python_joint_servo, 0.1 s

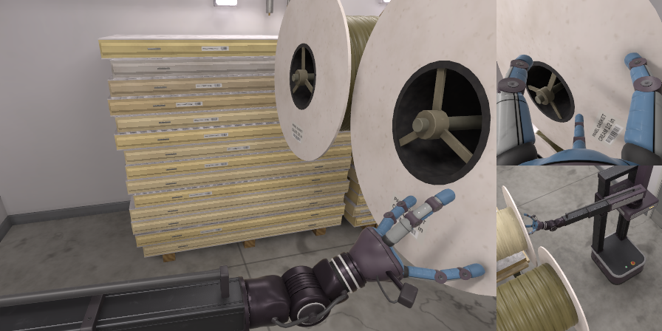R joints 95 162 188 1 29 -160, -43 -998 1353, -9 -87 49, 31 -49 -81, 142, tips 0 -82 147, 72 38 147, -71 41 147. Torso joints 751. Camera -344 -598 1633, 87 -24 -42, -26 -96 1
arm.servo_j([1.663, 0.162, 0.188, 0.011, 0.513, -2.794])
arm.gripper.move(0.142)
arm.move_thumb(0.000, -0.082, 0.147)
arm.move_index(0.072, 0.038, 0.147)
arm.move_middle(-0.071, 0.041, 0.147)
torso.move(0.751)

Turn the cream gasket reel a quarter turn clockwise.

arm.servo_j([1.665, 0.169, 0.195, -0.015, 0.518, -2.765])
arm.move_index(0.071, 0.041, 0.147)
